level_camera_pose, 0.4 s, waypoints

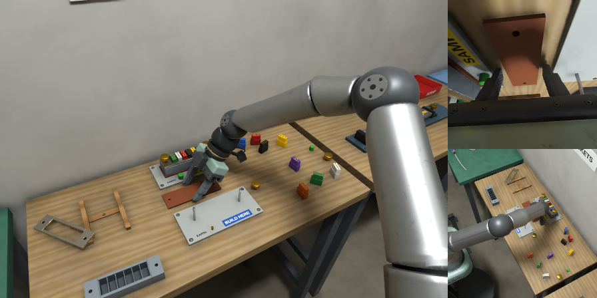R -70 613 565, -51 82 -27, 47 0 -88, 62. Camera 632, 2 64 77, 100 -3 0
R483653391449582473547500412062

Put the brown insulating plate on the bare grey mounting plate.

R483654391449582473547500412062
